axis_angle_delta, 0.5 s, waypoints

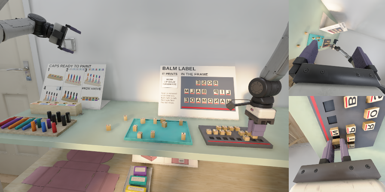R 254 -504 852, 0 0 -100, 96 30 0, 19. L 224 327 1194, 62 -66 -42, 27 -32 91, 94. Base. Camera -434 -331 1151, 89 38 -27, 39 -92 0

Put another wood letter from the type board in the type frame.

right position: 0.0 0.1 -2.1; rotation: -0.54 0.08 0.84 0.1; gripper: 1.0
left position: 0.0 0.0 0.0
base: 0.0 0.0 0.0
